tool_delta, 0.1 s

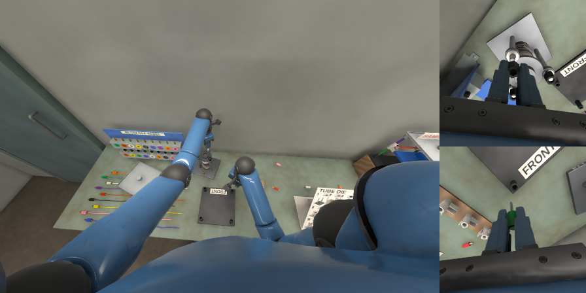R 89 726 295, -4 100 9, -81 -8 59, 13. L -74 698 525, 0 100 0, 49 0 -87, 16. Base. Camera 901, 0 81 59, 100 0 0

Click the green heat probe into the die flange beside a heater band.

R500500500500500500487 L500500516500500500491
